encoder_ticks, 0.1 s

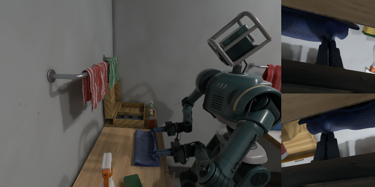R joints 11 46 -75 124 -62 -75 97, 385 -156 44, 99 -1 -15, 1 100 2, 3. L joints 47 29 -113 118 -45 -101 106, 394 79 46, 99 -2 -13, 2 100 0, 4. Torso joints 391. Base. Camera 513 781 585, -2 -95 -30, -100 1 3
2169,2566,1200,3458,1348,1194,3153,3,2583,2379,761,3388,1536,899,3255,4,391,0,0,2048

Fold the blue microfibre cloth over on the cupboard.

2183,2574,1211,3478,1383,1196,3128,0,2579,2394,798,3411,1551,919,3224,6,390,0,0,2048
